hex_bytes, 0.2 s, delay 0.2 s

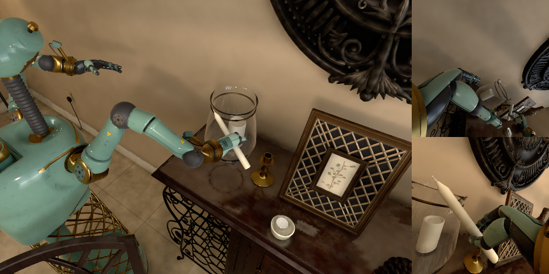R 94 629 600, 26 76 59, 86 -46 21, 16, tips 13 23 104, 17 50 106, 3 52 104. L -329 493 806, 86 3 -51, -48 -32 -82, 81, tips 13 10 103, 18 -89 104, 3 -89 105. Camera 828, 1 71 70, 100 -1 0

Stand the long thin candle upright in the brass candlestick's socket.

83396B7FF736902943FE3800800800800800800800800800800800800800800800000800800800800800800800800800
